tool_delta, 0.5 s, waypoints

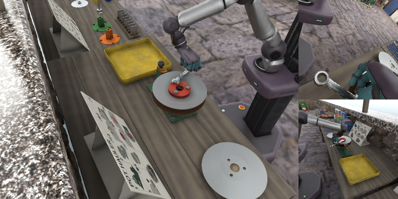R 203 762 911, 0 100 0, 81 0 -58, 15, tips 18 26 107, 17 68 108, 6 44 74, -10 40 66, -21 39 60. Base. Camera 1674, 1 73 68, 100 -1 0

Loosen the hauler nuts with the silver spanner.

R465500506500500500501t500500500i500500500m500500500r500500500l499500499 B500500500
